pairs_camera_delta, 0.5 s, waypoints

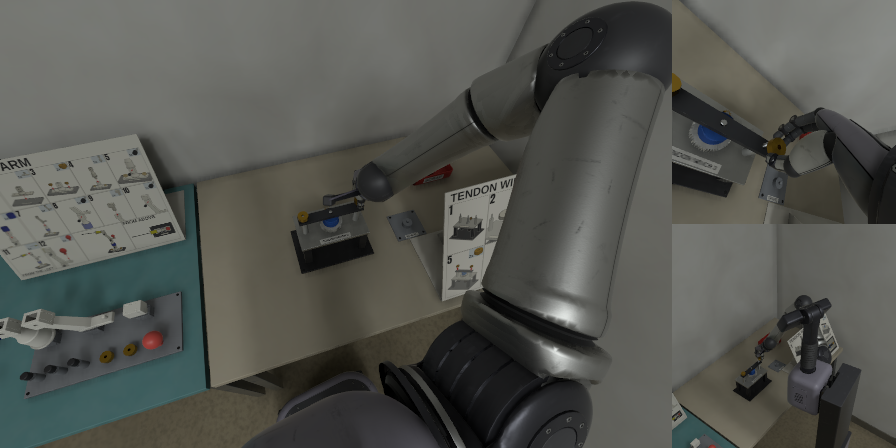R 55 -58 690, 0 54 84, -2 -84 54, 18, tips 12 24 104, 20 55 105, 5 54 105, -8 36 47. Base. Head -24 57. Camera 743, 0 -54 -84

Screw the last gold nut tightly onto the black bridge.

position x=-3 y=-5 z=+10 rotation rx=+0.2 ry=-0.2 rz=-0.2 grip=-15 thumb thumb_x=+2 thumb_y=+15 thumb_z=-5 index index_x=-1 index_y=-9 index_z=-3 middle middle_x=+0 middle_y=-7 middle_z=-3 ring ring_x=+0 ring_y=+0 ring_z=+0 | base forward=+0 left=+0 turn_left=+0.0 | head pan=+0.0 tilt=-0.1
